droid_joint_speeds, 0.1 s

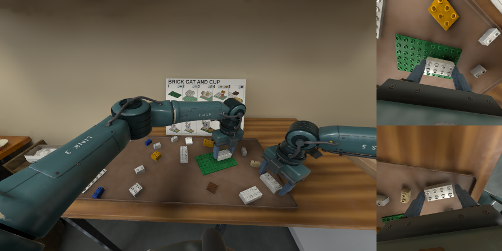R joints 113 52 -125 114 -84 69 -61, 413 -240 26, 0 -1 -100, -88 -47 0, 75. L joints 92 -4 -97 62 -85 84 92, 503 -75 42, 1 -1 -100, 46 -89 1, 62. Torso joints 410. Base. Camera 116 14 441, 81 13 -57, 16 -99 0

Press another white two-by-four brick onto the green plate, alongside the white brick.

[-0.07, 0.00, 0.08, -0.02, -0.01, 0.05, 0.02, 0.32, -0.03, 0.01, -0.02, 0.01, -0.02, -0.03, 0.00, 0.52, -0.006, 0.000, 0.000, 0.00]
